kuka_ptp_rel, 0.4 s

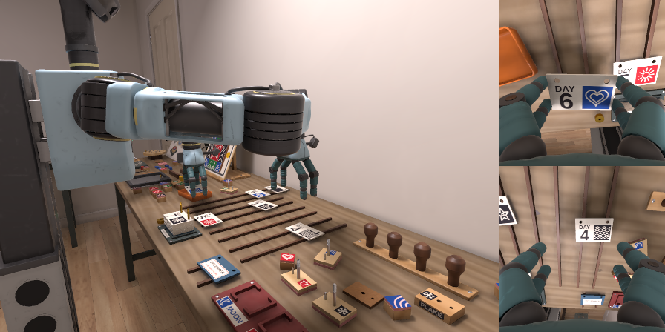R joints 81 50 -79 101 -95 95 -45, 485 -212 126, 0 0 -100, 9 -100 0, 94, tips 19 -55 131, 19 55 131, -19 55 131, -19 -55 131. L joints 86 42 -97 131 -99 85 -9, 328 98 81, 1 0 -100, -15 -99 0, 85, tips 19 51 131, 19 -51 131, -19 -51 131, -19 51 131. Torso joints 712. Base. Camera 7 -795 357, 50 84 -22, 85 -52 -4

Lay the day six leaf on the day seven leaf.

R: PTP_REL {A1 0.09, A2 -0.01, A3 0.04, A4 0.05, A5 0.06, A6 0.11, A7 0.07}
L: PTP_REL {A1 -0.28, A2 -15.78, A3 1.24, A4 0.91, A5 1.04, A6 1.78, A7 20.18}
L: GRIP(70.3)
